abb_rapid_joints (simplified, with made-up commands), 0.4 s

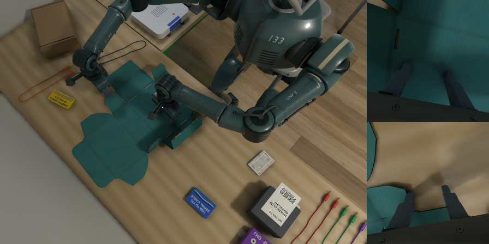R joints 92 42 -97 62 -88 86 -159, 582 -352 800, 1 -3 -100, -2 -100 3, 48. L joints 91 -2 -96 75 -93 83 -104, 473 -85 796, 11 0 -99, 0 -100 0, 59. Torso joints 247. Base. Camera 683 259 1725, -24 -28 -93, -73 69 -2
T_ROB_R: MoveAbsJ [91.8,42.4,-96.8,61.6,-88.1,86.1,-159.5], v10, fine, tool0;
T_ROB_R: g_MoveTo 48.3;
T_ROB_L: MoveAbsJ [91.3,-1.6,-95.7,74.6,-93.4,83.4,-103.5], v10, fine, tool0;
T_ROB_L: g_MoveTo 59.0;
Set_torso [247.3];
Set_base [0.0,0.0,0.0];

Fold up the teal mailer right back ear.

T_ROB_R: MoveAbsJ [94.7,40.8,-95.6,63.4,-87.1,89.6,-156.2], v150, fine, tool0;
T_ROB_R: g_MoveTo 49.8;
T_ROB_L: MoveAbsJ [90.2,-1.7,-96.5,74.2,-93.9,82.4,-103.6], v20, fine, tool0;
T_ROB_L: g_MoveTo 59.6;
Set_torso [246.4];
